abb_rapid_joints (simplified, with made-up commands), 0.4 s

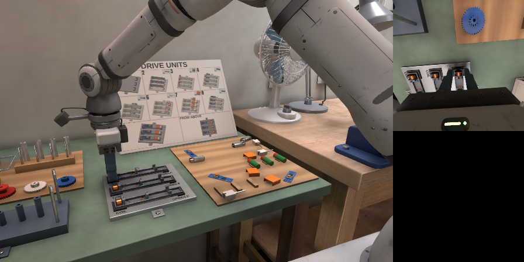R joints -44 40 85 0 56 -50, 499 425 871, 0 0 -100, 100 7 0, 29. Torso joints 417. Camera -95 420 1172, 89 -32 -33, -34 -94 0
MoveAbsJ [-44.0,39.6,84.8,0.3,55.6,-49.9], v10, fine, tool0;
g_MoveTo 28.5;
Set_torso [417.2];

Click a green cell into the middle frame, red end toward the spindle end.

MoveAbsJ [-43.9,38.0,84.6,-0.3,57.6,-48.7], v50, fine, tool0;
